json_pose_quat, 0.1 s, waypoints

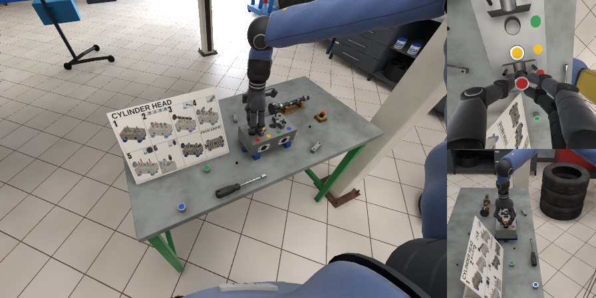R 719 -269 965, -5 0 -100, -100 0 5, 19, tips 0 -23 176, 15 20 178, -15 16 177. Base. Head -12 49. Camera 133 -23 1539, 64 -13 -76, -21 -98 0
{"arm": {"position": [0.719, -0.269, 0.965], "rotation": [0.015, 0.707, -0.706, -0.017], "gripper": 0.019, "thumb": [0.000, -0.023, 0.176], "index": [0.015, 0.020, 0.178], "middle": [-0.015, 0.016, 0.177]}, "base": [0.000, 0.000, 0.000], "head": [-0.209, 0.855]}

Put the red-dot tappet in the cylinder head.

{"arm": {"position": [0.719, -0.268, 0.959], "rotation": [0.015, 0.705, -0.709, -0.016], "gripper": 0.004, "thumb": [0.000, -0.013, 0.172], "index": [0.015, 0.012, 0.176], "middle": [-0.015, 0.009, 0.175]}, "base": [0.000, 0.000, -0.001], "head": [-0.201, 0.855]}
